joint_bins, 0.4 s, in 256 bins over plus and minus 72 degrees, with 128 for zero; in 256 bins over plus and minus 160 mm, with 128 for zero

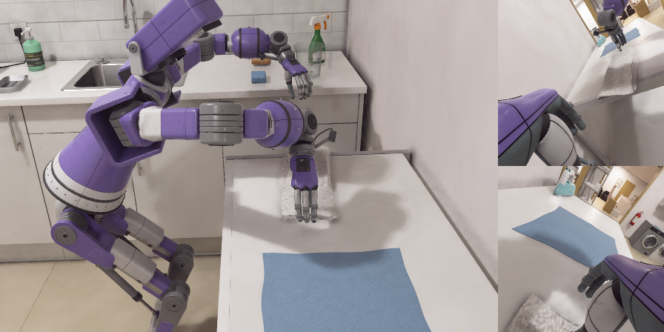R joints 142 43 -121 100 78 -104 150, 528 -307 34, 7 -6 -100, -11 -99 5, 61, tips 15 8 124, 21 84 125, 4 84 125, -13 85 121. L joints 143 69 -114 71 -33 67 107, 560 361 113, 12 -23 -97, -46 85 -26, 45, tips 15 -17 125, 21 -77 126, 4 -77 125, -12 -77 121. Torso joints 337. Camera 376 -1399 712, 0 89 -45, 100 -2 -3

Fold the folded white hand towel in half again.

131 128 131 128 131 125 126 160 128 128 128 128 128 128 128 128 128 128 128 128 128 128 128 128 128 128 128 121 128 128 128 128 128 128 128 128 128 128 128 128 128
